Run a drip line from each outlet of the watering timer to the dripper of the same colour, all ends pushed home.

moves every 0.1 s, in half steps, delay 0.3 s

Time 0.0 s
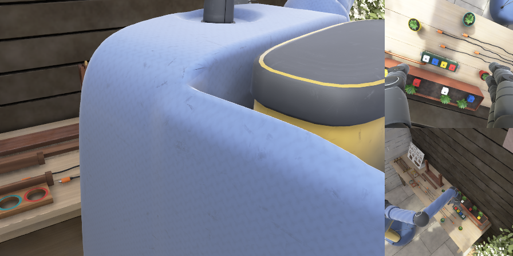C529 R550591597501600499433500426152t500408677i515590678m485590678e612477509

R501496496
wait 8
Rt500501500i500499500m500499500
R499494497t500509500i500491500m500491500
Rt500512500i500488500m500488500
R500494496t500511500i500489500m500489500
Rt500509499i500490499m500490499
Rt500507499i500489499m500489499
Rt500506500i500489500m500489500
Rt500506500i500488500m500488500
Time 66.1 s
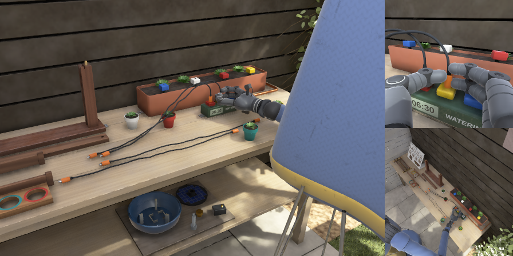C529 R537653616423501564564498577004t500485658i515508659m485514660e688589534

R505498493t500491502m500508500
R511496489t500496500i500505500m500507500
R519496484t500500499i500501500m500506500
R529494475t500501500
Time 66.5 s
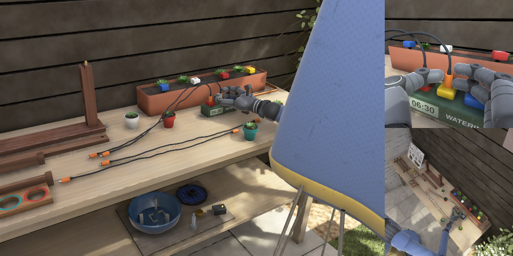C529 R537653616423500564564498577019t500478659i515519660m485519660e688589533

R533492470t500501500e522482498
R522492481m500500501
Rm500498500
Rm500497500
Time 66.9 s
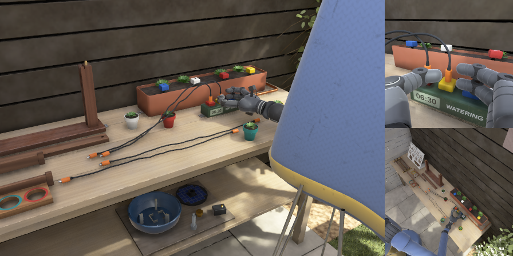C529 R543652611423500564564499577025t500476659i515522660m485525660e693586533

Rm500497500
R501494496
R511484487
R523470481501500498500
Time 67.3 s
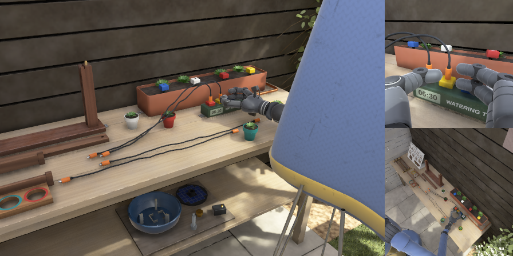C529 R543652611423500564564499577024t500477658i515522660m485524660e693585533

R528452477497500486500e546434514
R532440474492500471500
R530436473490498464500
R526444478490494460500
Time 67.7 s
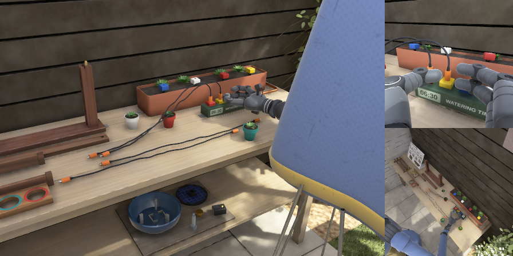C529 R548647608423504564564497577023t500477658i515522660m485522660e699577534

R521450485491492456500
R520452486492492454500
R522456487492490454500
R525462486492488454500
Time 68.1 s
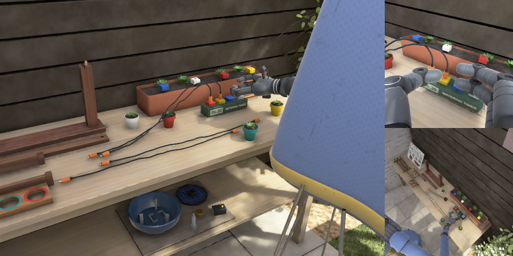C529 R553637603426528561560486579023t500477658i515522660m485522660e706554541

R527466487491486456500
R526470489489484457500
R528474489490484455500
R531482491490480455500
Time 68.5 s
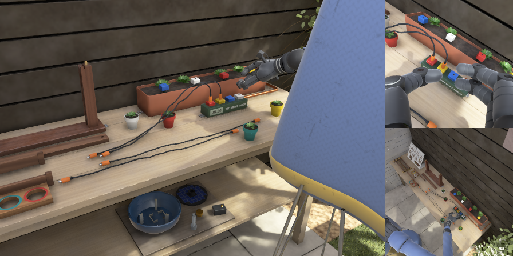C529 R559629600436554554547472584023t500477658i515522660m485522660e709525548

R534494490487478456500
R536498490485478456500
R533506492485476456500
R529522492483472455500
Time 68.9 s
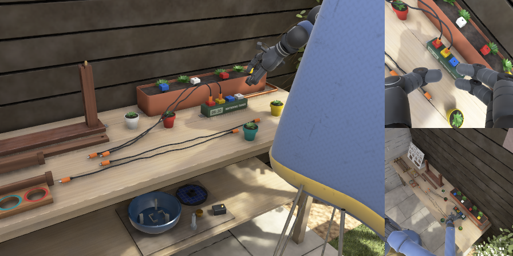C529 R566626598450576542525466591023t500477658i515522660m485522660e709513549

R526536493480470452500
R520538493481470456500
R509532493485476468500
R505526493489484479500
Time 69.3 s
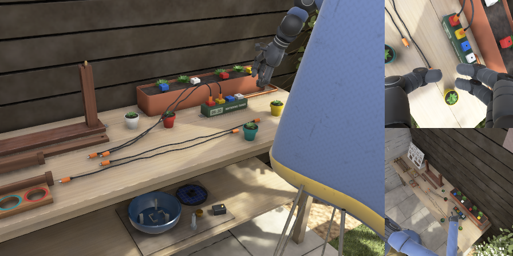C529 R574630596470592524496474596023t500477658i515522660m485522660e705524552

R502524494493486484500
R501524496492484486500e461530513
R501524496492484486500e462518515
R501524496492486486500e465502518
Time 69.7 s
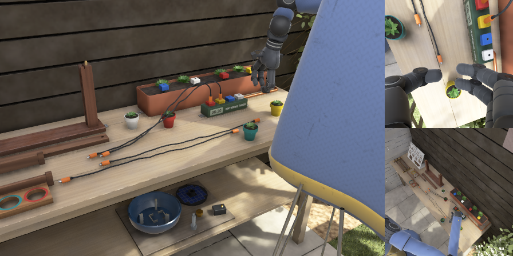C529 R577637595487599510475487596023t500477658i515522660m485522660e692543556

R502524494492486488500e463488522
R503524497494484489500e465478523
R504544495497478492500e474478518
R506570496499470497500e483490511
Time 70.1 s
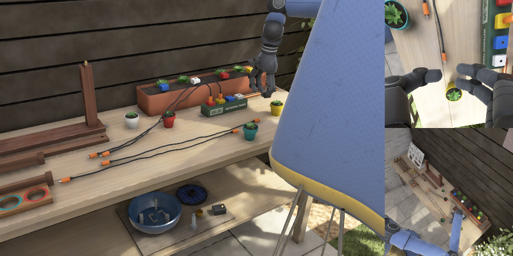C529 R578644594496600502462497592023t500477658i515522660m485522660e682545561

R506568496500476500500e490506503
R503548497
R501524498
hold
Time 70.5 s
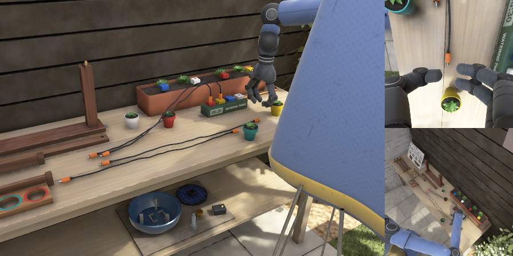C529 R579655594500600500446500584023t500477658i515522660m485522660e679542563

hold
R493508491500498500500
R484524485
R477540482501498498500
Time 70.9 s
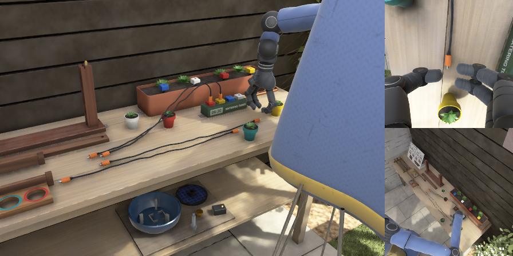C529 R579660594499600500445500583023t500477658i515522660m485522660e678544563

R477548482
R486544486502498501500
R493530491
R500514496
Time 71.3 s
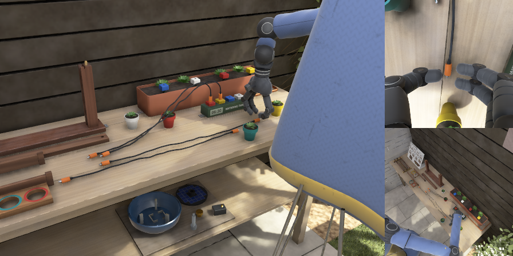C529 R575669591501600500444501583023t500477658i515522660m485522660e673550563

hold
hold
R501500498t500504500i500495500m500495500
hold
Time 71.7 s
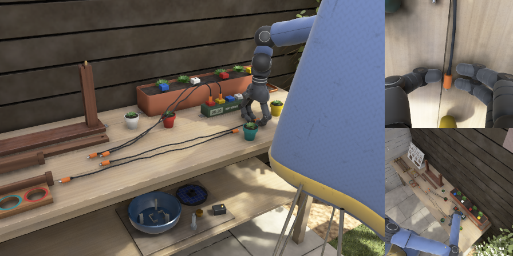C529 R574673590500600500443500582023t500477658i515522660m485522660e672552563

hold
Rt500503500i500495500m500495500
Rt500502501
Rt500503501i500495501m500496501
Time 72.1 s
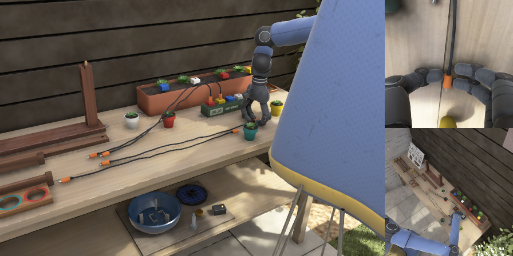C529 R574673590500600500443500582015t500480658i515518660m485518660e672552563

Rt500498501i500495501m500499501
Ri500495500m500501500
Ri500494500
Ri500495500
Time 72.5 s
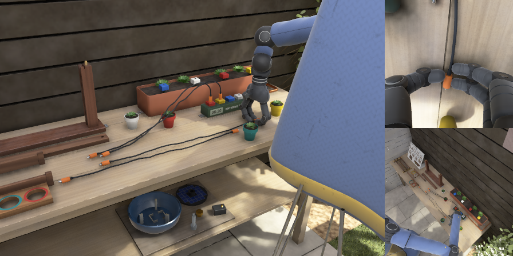C529 R574673590500600500443500582010t500482658i515514660m485515660e672552563

Ri500495500
Ri500495500
Ri500495500
Rt500501500i500499500
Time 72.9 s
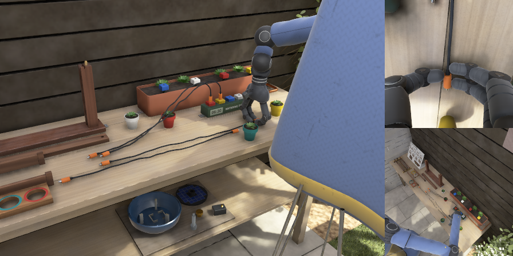C529 R574673591499600500443499582010t500480658i515509660m485516660e672552563

Rt500509497i500495497m500494498
Rt500516492i500489493m500488494
Rt500520488i500485490m500484491
Ri500484490
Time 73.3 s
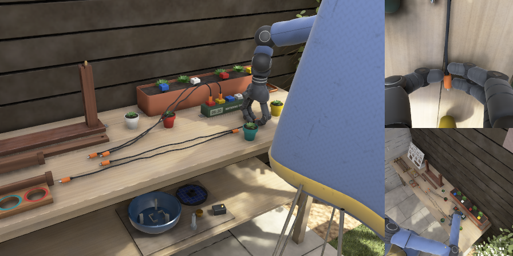C529 R574673590499600500443500582009t500480658i515507660m485516660e672552563

R501496496t500518489
R501488496m500484492
R501474498t500516491i500485491m500485492
R501460498t500513493i500487493m500488494
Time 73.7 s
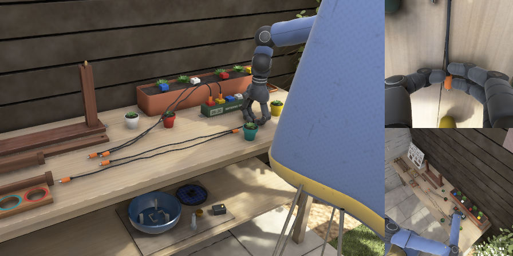C529 R574673590500600500443500582005t500484657i515507660m485515659e672552563

R501454496i500488493m500488494
R501454496t500513493
R499466497
R498482499
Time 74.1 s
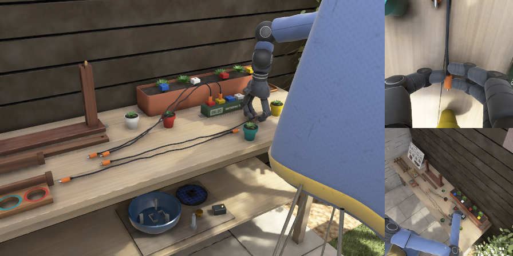C529 R574668590500600500443499582005t500484657i515507660m485515660e673550563

hold
hold
hold
R500476496e497480507
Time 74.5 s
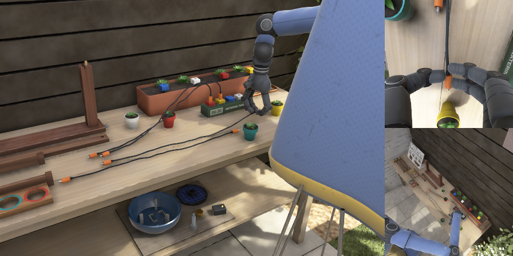C529 R574662590500600500443499582005t500483657i515507660m485515660e674547563

R500452496500502500500e503464510
R500424500498508506500t500514493i500487493e520456504
R499406502494512515500t500513493e544458491
R496402509490514531500t500515492i500486492m500486493e580440477
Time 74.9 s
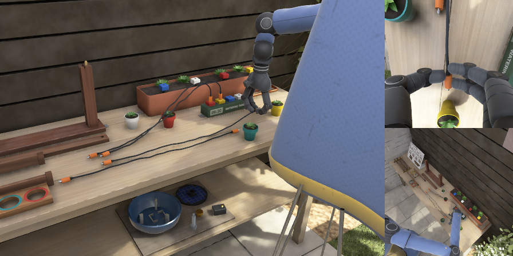C529 R574659590500600500443500582005t500483657i515507660m485515660e674546564

R495408513486516548500t500517490i500484490m500485492e605424462
R490412520484516558500t500519489i500483489m500483491e611418451
R479428532479516565500e590424456
R466442543478516569500
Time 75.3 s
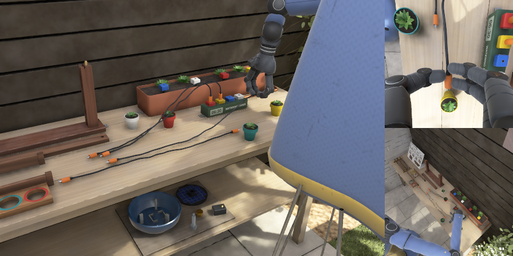C529 R572638592478597495454494588005t500484658i515507661m485515660e690530560

R461458551475514570500
R458476559475512570500
R454490562475510570500
R460508553477508564500
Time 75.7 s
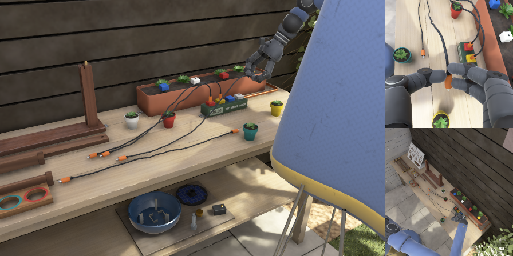C529 R566626599440579488467490594004t500484658i515507661m485515660e703519553

R467526545479508554500
R468534539481506548500
R468538537482506547500
R474554528484504541500
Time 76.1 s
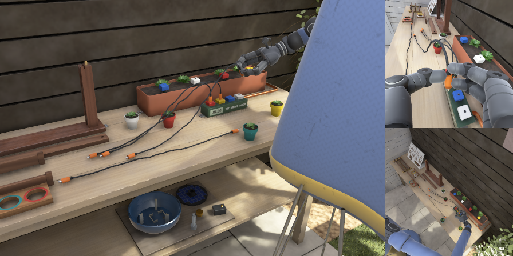C529 R556625612411541481477495597004t500484658i515507661m485515660e701526553

R481570521489504534500
R489572513492504527500
R495560502
R499538497t500517490i500483490
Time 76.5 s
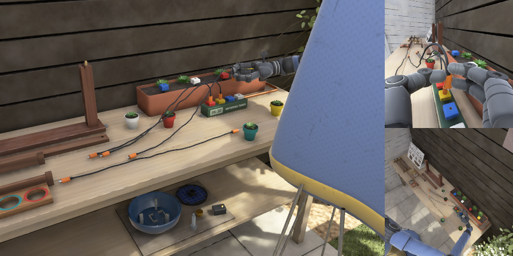C529 R549634620402510480480501598004t500484658i515507661m485515660e691552553

R500514496
R500502496500502500500t500515491i500485491m500486492
Rt500513493i500487493m500487494
hold
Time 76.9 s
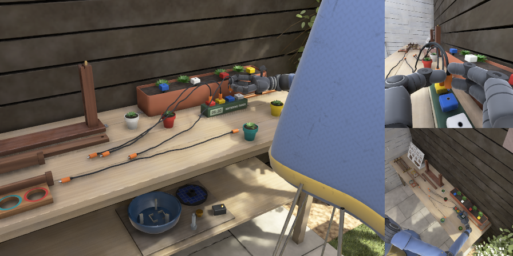C529 R548645621402500481481502598004t500484658i515507661m485515660e682571550

R500496500i500487492
hold
R501500498499500502500
R502504501497500503500
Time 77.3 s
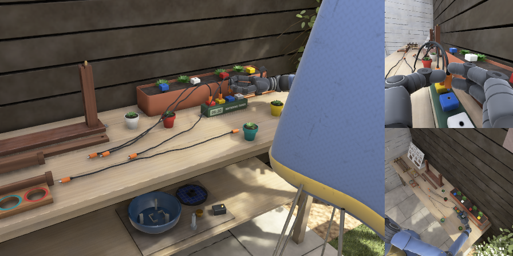C529 R548645621402500482482502598005t500484658i515507661m485515661e682571549

R500508500
R500508500
R501508498
R501510498
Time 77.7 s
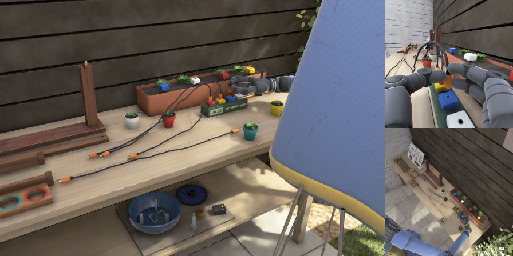C529 R548647622402499482482503598005t500484658i515507661m485515661e681573549

R499510497
R499508497
R500504496
hold
